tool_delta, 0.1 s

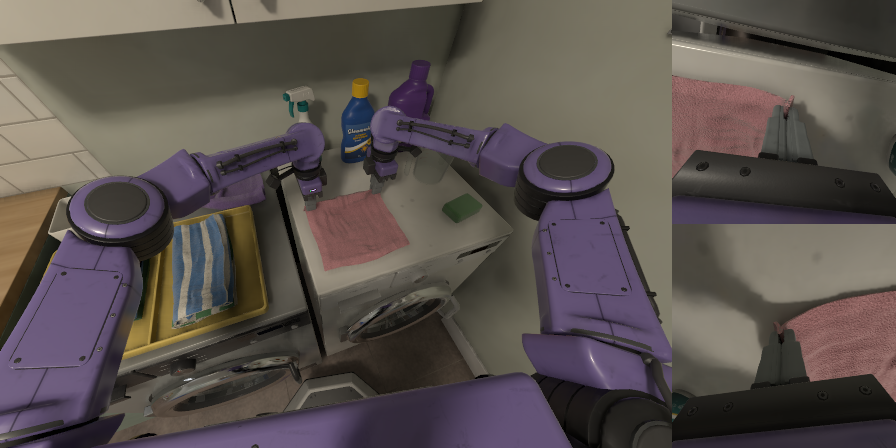R 120 509 533, -2 100 4, 32 5 -95, 4. L -73 510 467, -2 100 4, -33 -4 94, 5. Base. Head -8 52. Camera 565, 0 79 61, 100 0 0

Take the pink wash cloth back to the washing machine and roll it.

R500482516503500500496 L500518516497499501495 B500500500
